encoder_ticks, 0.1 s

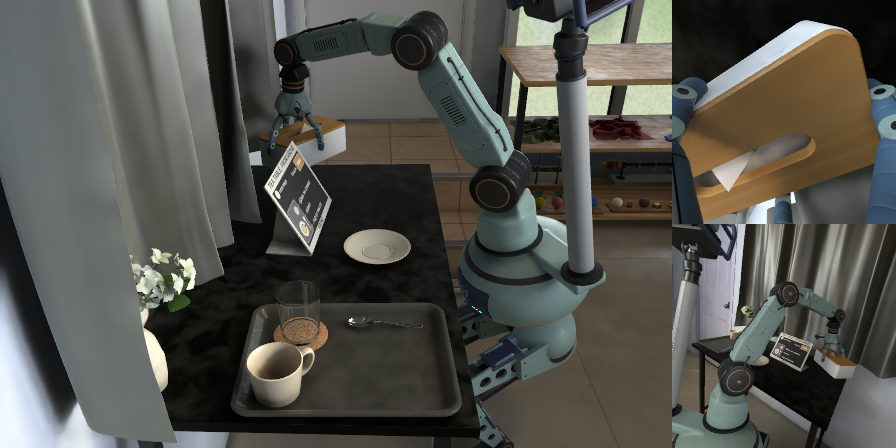R joints 52 16 81 10 68 -20, 377 -409 124, 5 -11 -99, 83 -54 10, 142, tips 0 -80 146, 67 38 147, -71 39 146. Torso joints 16. Base. Camera 781 1095 725, -29 -83 -49, -94 34 -3
2636,2227,2967,2159,2823,1821,142,0,-80,146,67,38,147,-71,39,146,16,0,0,2048

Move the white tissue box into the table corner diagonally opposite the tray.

2611,2263,2907,2164,2838,1739,128,-1,-61,150,42,27,152,-41,21,152,16,0,0,2048
